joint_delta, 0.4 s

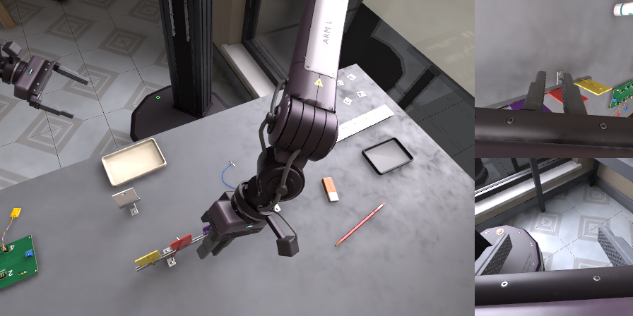R joints 68 34 -123 73 -14 47 -147, 410 -52 807, -30 80 -52, 93 36 1, 110. L joints 56 56 -68 51 -44 14 -50, 641 452 879, 52 -29 -80, 59 -56 58, 20. Torso joints 800. Camera 749 499 1410, -50 -12 -86, -38 92 9

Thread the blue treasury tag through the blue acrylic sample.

L540556520617414428574500
